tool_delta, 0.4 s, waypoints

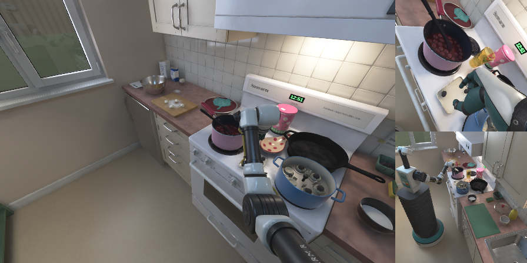R 247 499 529, -5 99 -16, 28 17 95, 19, tips 15 23 124, 15 71 125, 6 43 74, -10 41 66, -21 39 59. Base. Head 2 38. Camera 1564, 0 62 79, 100 0 0

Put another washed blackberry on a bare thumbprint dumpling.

R505524627501500500500t500500500i500500500m500500500r500500500l500500500 B500500500
